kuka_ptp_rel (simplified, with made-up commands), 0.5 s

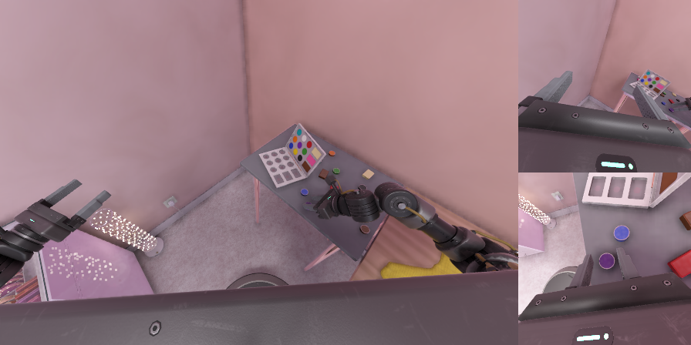R joints 15 50 -34 128 -56 -40 -102, 432 -222 40, 48 41 -77, 65 -76 0, 44. L joints -27 30 56 132 -54 9 -116, 391 435 255, 91 -41 -7, -40 -91 9, 110. Torso joints 740. Camera 125 -4 648, 61 -3 -79, -6 -100 0

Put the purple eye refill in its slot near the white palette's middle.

R: PTP_REL {A1 -2.63, A2 -1.02, A3 0.48, A4 -2.09, A5 3.42, A6 -0.49, A7 -4.61}
